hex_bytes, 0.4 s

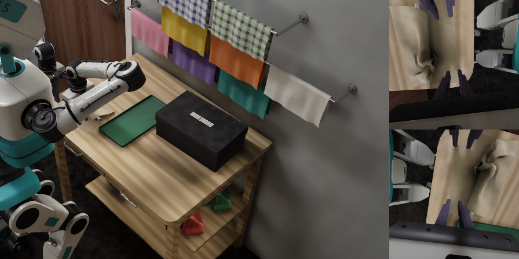R -365 1445 1514, -1 100 0, 63 0 78, 24. L -499 1444 1616, 0 100 1, -62 1 -78, 23. Base. Camera 1480, 5 70 72, 100 -7 0

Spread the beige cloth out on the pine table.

7CA7E78C38058027BCD007E68468CC7F48047B7D16800800800
